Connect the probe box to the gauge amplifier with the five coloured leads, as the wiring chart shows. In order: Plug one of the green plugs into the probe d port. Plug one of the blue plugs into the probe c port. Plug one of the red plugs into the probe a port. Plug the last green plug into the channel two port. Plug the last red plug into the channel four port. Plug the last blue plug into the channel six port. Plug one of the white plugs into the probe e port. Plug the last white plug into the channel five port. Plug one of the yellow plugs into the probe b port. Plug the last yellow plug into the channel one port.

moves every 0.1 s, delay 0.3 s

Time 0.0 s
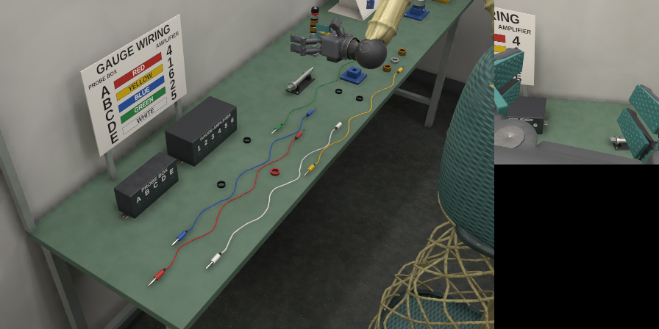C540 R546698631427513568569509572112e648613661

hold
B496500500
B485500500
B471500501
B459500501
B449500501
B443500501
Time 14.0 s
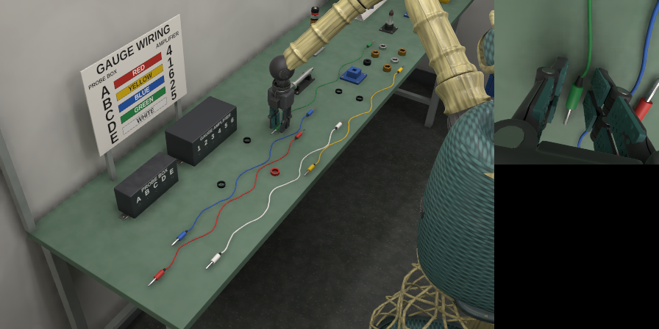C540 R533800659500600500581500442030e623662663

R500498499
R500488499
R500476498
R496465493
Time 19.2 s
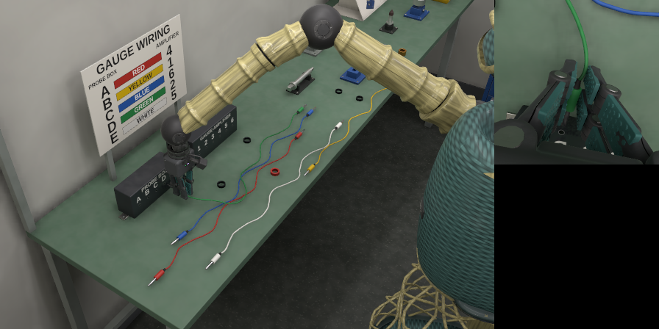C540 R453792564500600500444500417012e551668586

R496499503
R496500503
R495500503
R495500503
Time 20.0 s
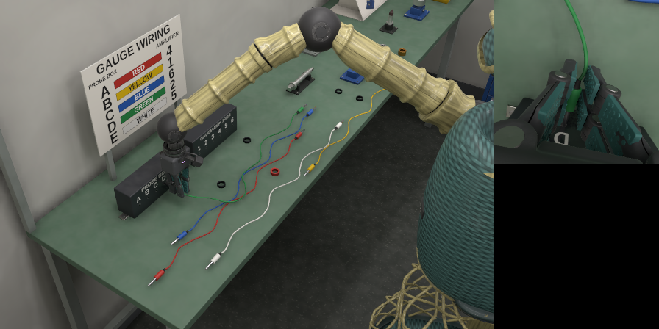C540 R450792566500600500444500417012e550671587

R495499503
R495499503
R494499504
R494499504
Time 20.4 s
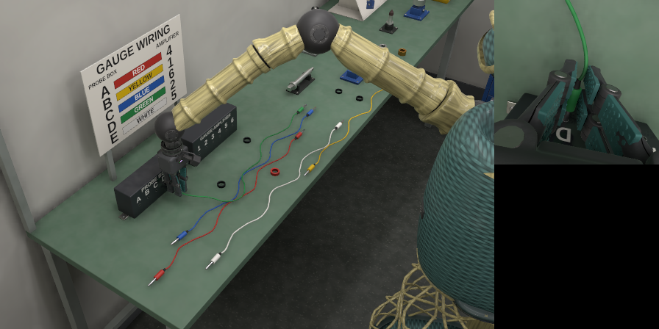C540 R448792567500600500444500417012e549672587

R494499504
R493499504
R491499505
R490499506
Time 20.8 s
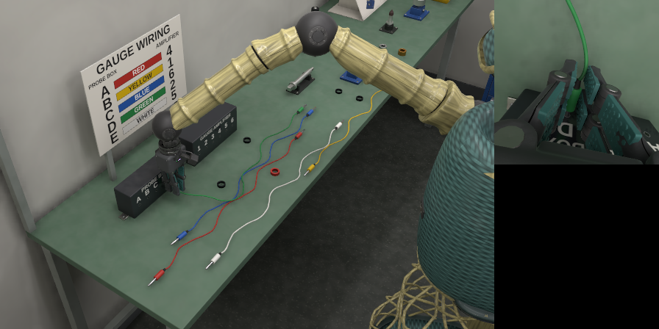C540 R447791568501600499444500417012e548674587

R491499506
R493499505
hold
R495499503
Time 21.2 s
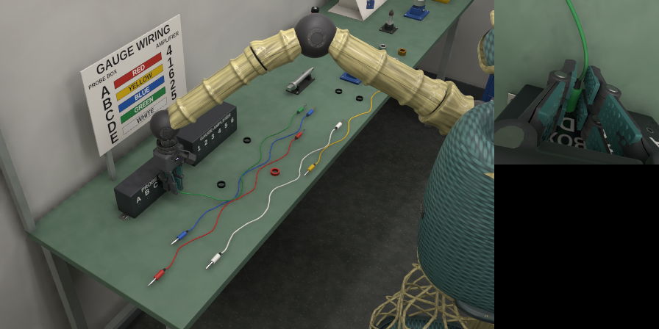C540 R445792570501600499443500418012e548676587

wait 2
R498499501
R501499499
R502499499
hold
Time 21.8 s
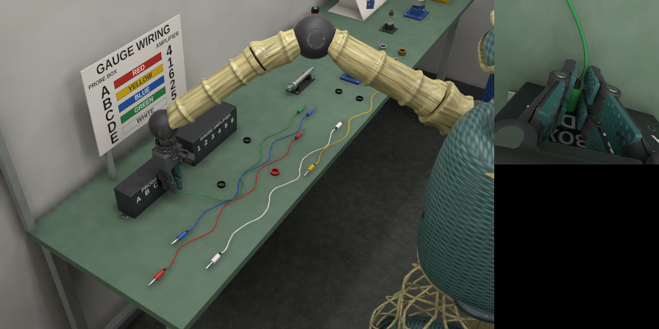C540 R444792570501600499444500417012e548675587

hold
R501499499500500500513
hold
R500498500
R500497500
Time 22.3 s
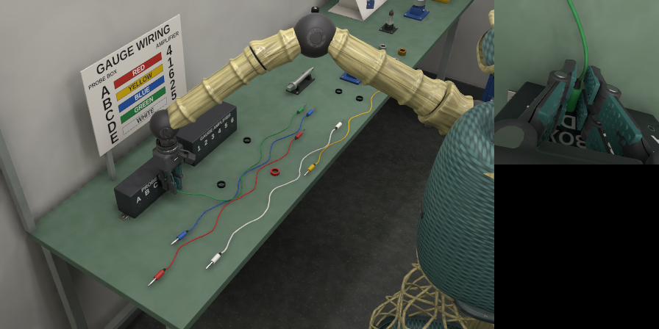C540 R445792570500600500444500417012e548675587

R503488498
R506478495
R509471491501497503500e512477500
R509471487502494506500
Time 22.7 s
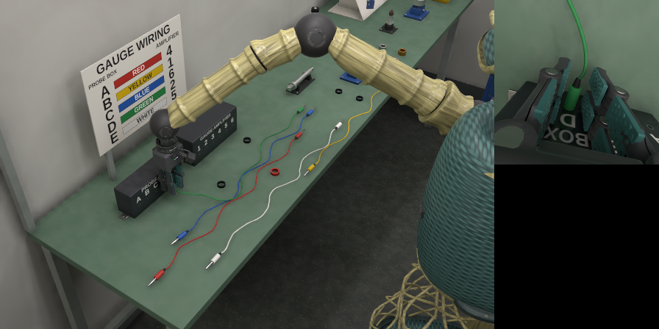C540 R445791570500600500444499417025e549673587

R508478486502489511500
R506486486503485516500
R506491485504483518500
R507493483504482518500
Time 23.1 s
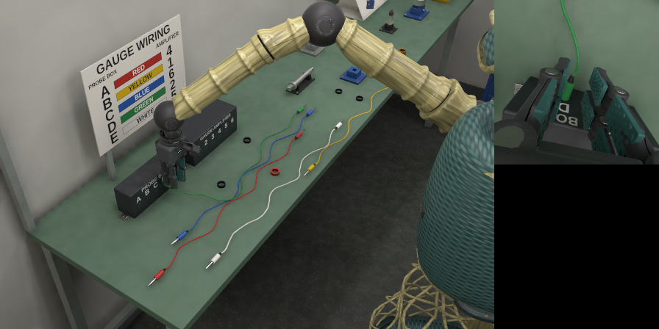C540 R448779565493600501449497414025e556661586

R508497480504482518500
R510500478503482517540
R510503479505480511540
R509504481508478504540
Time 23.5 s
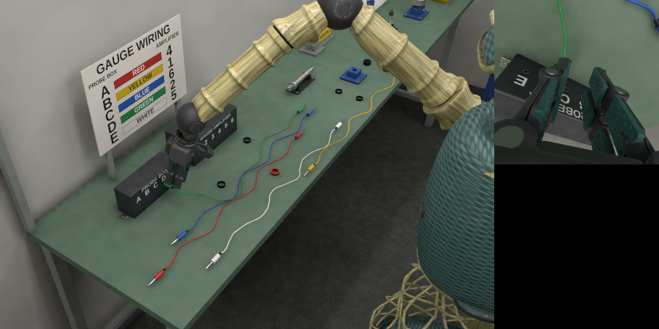C540 R451775558466594502475493403025e564649581

R508506483509477501531e499502508
R510507483510476500500
R510507483510476500500
R510507481510476500500
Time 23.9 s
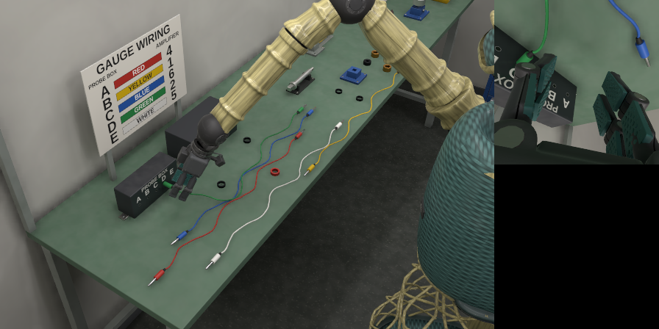C540 R454777549454589497507501400071e566645578

R510508482510477500500
R510509481510477499500
R510509481510477499500
R510509481509477500500e495508507
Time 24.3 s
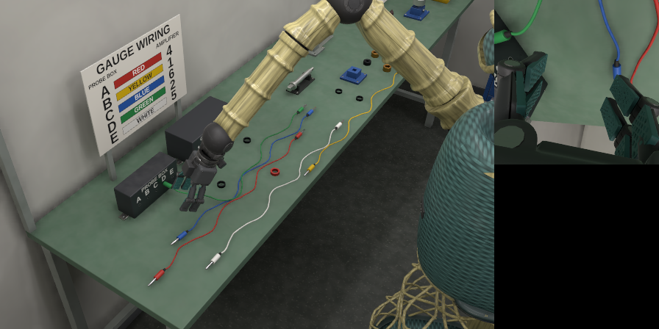C540 R459780542455589495542516410075e565647580

R509508484507480500500e495507506
R508507488506485500500e496506503
R504503493504492500500
R501501497
